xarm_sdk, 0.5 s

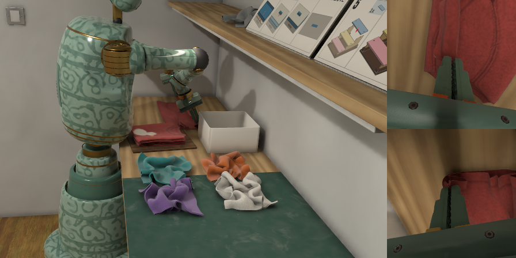R 463 87 41, 43 0 -90, -90 0 -43, 2. L 422 405 85, 32 1 -95, -95 1 -32, 3. Base. Camera 6 -1749 693, 22 91 -35, 98 -21 5
right.set_servo_cartesian([462.8, 87.0, 41.3, -154.4, 0.0, -90.1])
right.set_gripper_position(17)
left.set_servo_cartesian([422.2, 405.2, 84.5, -161.5, 0.6, -90.3])
left.set_gripper_position(25)
base.move(0.0, 0.0, 0.0)

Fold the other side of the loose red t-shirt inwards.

right.set_servo_cartesian([452.0, 86.6, 29.2, -148.1, -0.4, -90.2])
right.set_gripper_position(0)
left.set_servo_cartesian([391.4, 404.2, 46.6, -157.1, 0.3, -90.8])
left.set_gripper_position(41)
base.move(0.2, -0.2, 0.0)
